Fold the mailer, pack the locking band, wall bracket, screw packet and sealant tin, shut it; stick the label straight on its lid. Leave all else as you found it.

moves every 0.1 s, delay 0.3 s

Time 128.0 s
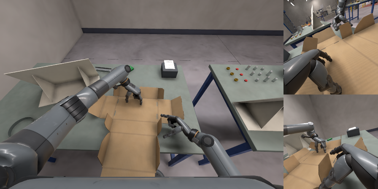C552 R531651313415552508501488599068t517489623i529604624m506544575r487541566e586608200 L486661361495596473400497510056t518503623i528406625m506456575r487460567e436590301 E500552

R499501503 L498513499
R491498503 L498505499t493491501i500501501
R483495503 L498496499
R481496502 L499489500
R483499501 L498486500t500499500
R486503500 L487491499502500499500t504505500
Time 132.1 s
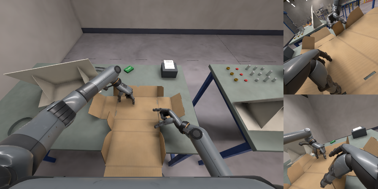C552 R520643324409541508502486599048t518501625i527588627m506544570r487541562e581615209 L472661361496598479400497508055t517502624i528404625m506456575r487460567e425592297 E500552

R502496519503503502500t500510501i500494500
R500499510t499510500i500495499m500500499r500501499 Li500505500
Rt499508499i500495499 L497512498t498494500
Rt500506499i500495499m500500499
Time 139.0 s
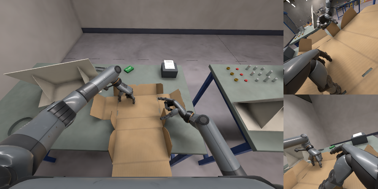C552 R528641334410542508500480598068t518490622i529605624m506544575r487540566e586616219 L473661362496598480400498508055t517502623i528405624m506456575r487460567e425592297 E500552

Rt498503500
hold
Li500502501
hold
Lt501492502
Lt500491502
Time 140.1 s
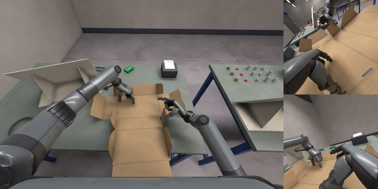C552 R528641334410542508500480598067t517490622i529605624m506544575r487540566e586616219 L473661362496598480400498507055t517502624i528406625m506456575r487460567e425592297 E500552

hold
hold
Lt500491500i500502500
hold
Rt498502500
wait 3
Li500503501
Rt499501500
hold
Lt500491501
Li500503500
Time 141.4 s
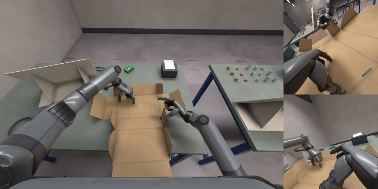C552 R528641334410542508500480598067t517491621i529605624m506544575r487540566e586616219 L473661362496598480400498507055t517502623i528405625m506456575r487460567e425592296 E500552

Rt498501501
Li500504500
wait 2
Lt500490502
hold
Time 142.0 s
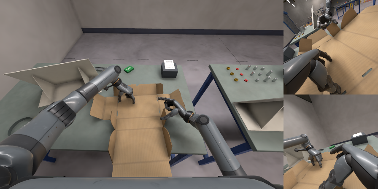C552 R528641334410542508500480598070t517488621i529605624m506544575r487540566e586616219 L473661362496598480400498507055t517502623i528406624m506456575r487460567e425592296 E500552

Rt499504501 Li499504501
hold
hold
Rt498503500
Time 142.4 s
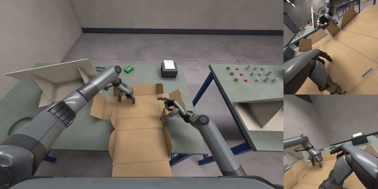C552 R528641334410542508500480598069t517489622i529605624m506544575r487540566e586616219 L473661362496598480400497507055t517502624i528406624m506456575r487460567e425592297 E500552

hold
Lt500490500i499504501
hold
hold
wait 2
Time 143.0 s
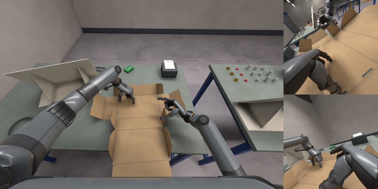C552 R528641334410542508500480598067t518491622i529605624m506544575r487540566e586616219 L473661362496598480400498507054t517501624i528406625m506456575r487460567e425592296 E500552

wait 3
R500500508500499500500 Lt500491501
R499498514500498500500
R499497518501498500500
R498497520502499501500
R499497520503499501500t497502500
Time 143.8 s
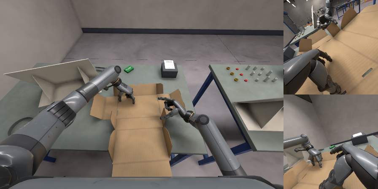C552 R528640336410542507498480598067t518490622i529605624m506544575r487540566e586616222 L473661362496598480400498507054t517501623i528406625m506456575r487460567e425592297 E500552

R499498520503499501500
R499500521503500500500t496502500
R499500519t500497501
R499500511501501500500t501496500
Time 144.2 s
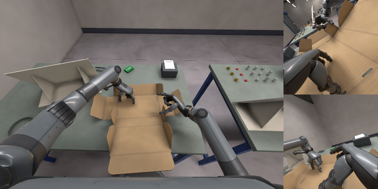C552 R527638344409541507497477597066t516492622i529605624m506544575r487540566e586618229 L473661362496598480400498507054t517501623i528406625m506456575r487460567e425592296 E500552

Rt502496500 Lt500491502
R500501502
hold
hold
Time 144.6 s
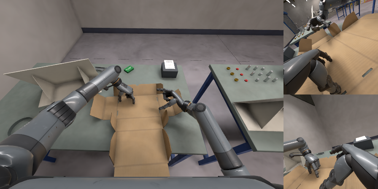C552 R527637348409541509498475597069t516489622i529605624m506544575r487540566e585618233 L473661362496598480400498508054t517501623i528406625m506456575r487460567e425592296 E500552

hold
Lt500492500
R500501501
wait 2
Lt499493501
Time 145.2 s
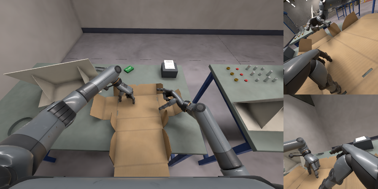C552 R527637348409541509498475597071t517487622i529605624m506544575r487540566e585619233 L473661362496598480400498508054t517501624i528406625m506456575r487460567e425592296 E500552

hold
hold
hold
hold
Li500503501
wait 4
Li500502500
hold
hold
Lt499494501i500502500
hold
Lt499494500
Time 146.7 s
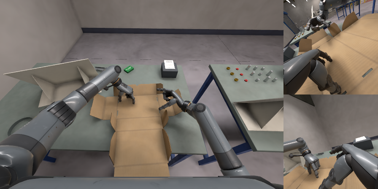C552 R527637348409541509498475597071t517487622i529605624m506544575r487540566e585619233 L473661362496598480400498508054t517502624i528407625m506456575r487460567e425592296 E500552

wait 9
Lt499494501
hold
hold
hold
hold
hold
hold
Lt498493501
hold
Li500501500
Li500501501
hold
hold
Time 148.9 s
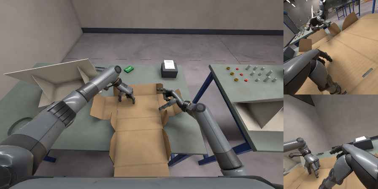C552 R527637348409541509498475597071t517487622i529605624m506544575r487540566e585619233 L473661362496598480400498508054t517502624i528406625m506456575r487460567e425592296 E500552

hold
Li500501500
hold
Lt499494501
Li500501500
Lt499495501
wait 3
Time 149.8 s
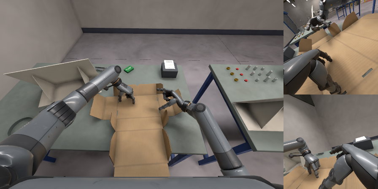C552 R527637348409541509498475597071t517487622i529605624m506544575r487540566e585619233 L473661362496598480400498508054t517501624i528406625m506456575r487460567e425592296 E500552

Lt498495500
Lt498496500
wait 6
Lt498496500i500500499
hold
hold
hold
Li500500501
hold
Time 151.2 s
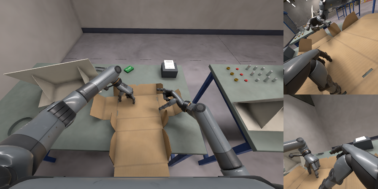C552 R527637348409541509498475597071t517487622i529605624m506544575r487540566e585619233 L473661362496598480400497508055t517502623i528406624m506456575r487460567e425592296 E500552

hold
Li500500501
Lt499496501
hold
hold
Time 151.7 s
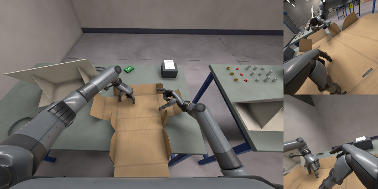C552 R527637348409541509498475597071t517487622i529605624m506544575r487540566e585619233 L473661362496598480400498507054t517501624i528406625m506456575r487460567e425592296 E500552

hold
Li500499500
hold
hold
hold
hold
hold
hold
Lt498497500
hold
hold
Li500498499
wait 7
